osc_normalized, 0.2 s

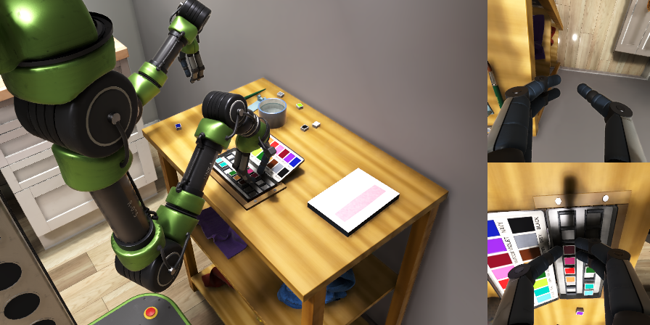R 464 -94 25, 0 0 -100, -100 -1 0, 18, tips 0 -17 145, 12 17 146, -12 18 147. L 582 382 62, 0 0 -100, 0 100 0, 25, tips 0 22 145, 12 -20 146, -12 -20 146. Base. Camera -32 -770 771, 43 63 -65, 79 -61 -6

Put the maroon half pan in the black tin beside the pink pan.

[0.004, -0.003, -0.002, 0.000, 0.000, 0.000, 0.68, 0.000, 0.000, 0.000, 0.000, -0.007, 0.000, 0.000, 0.000, 0.000, 0.000, 0.000, 0.000, 0.000, 0.000, 0.000, 0.61, 0.000, 0.000, 0.000, 0.000, 0.000, 0.000, 0.000, 0.000, 0.000, 0.000, 0.000, 0.000]
